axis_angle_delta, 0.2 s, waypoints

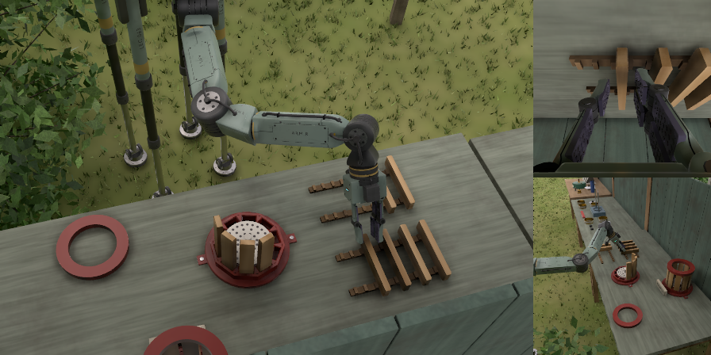R 976 -21 864, 53 -19 -82, 34 94 0, 30. Base. Camera 1361 -658 2058, -44 37 -82, 59 81 5

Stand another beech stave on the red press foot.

position: 0.0 0.0 -2.1
base: 0.0 0.0 0.0
